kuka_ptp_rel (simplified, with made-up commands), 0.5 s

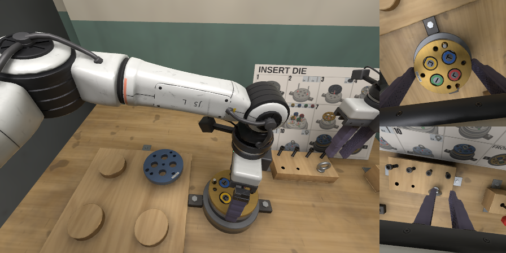R joints 105 63 -108 89 -83 86 -153, 483 -403 106, 0 0 -100, -4 -100 0, 28. L joints 99 -5 -101 87 -80 79 -13, 375 -99 79, 0 0 -100, 98 -21 0, 124. Torso joints 385. Base. Camera 153 3 501, 73 3 -68, 3 -100 0

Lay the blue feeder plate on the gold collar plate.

R: PTP_REL {A1 -0.01, A2 -0.04, A3 0.00, A4 -0.06, A5 0.01, A6 0.00, A7 -0.02}
L: PTP_REL {A1 0.34, A2 0.06, A3 0.37, A4 -0.02, A5 0.41, A6 0.38, A7 -0.10}
L: GRIP(128.0)
